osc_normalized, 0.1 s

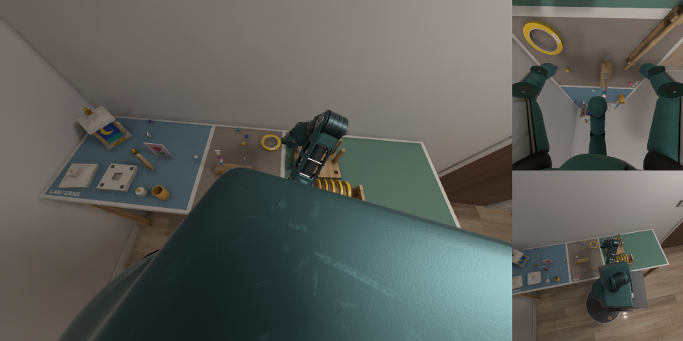R 74 -470 194, 54 8 -84, 23 94 24, 100, tips 0 -77 153, 67 39 152, 18 -11 99. Base. Head -72 61. Camera 54 -62 740, 15 -46 -88, -95 -31 0

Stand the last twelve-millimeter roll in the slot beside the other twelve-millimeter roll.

[0.000, 0.000, 0.000, 0.000, 0.000, 0.000, -0.35, 0.000, 0.000, 0.000, 0.000, 0.000, 0.000, 0.000, 0.000, 0.000, 0.042, 0.000, 0.000, 0.000, 0.000]
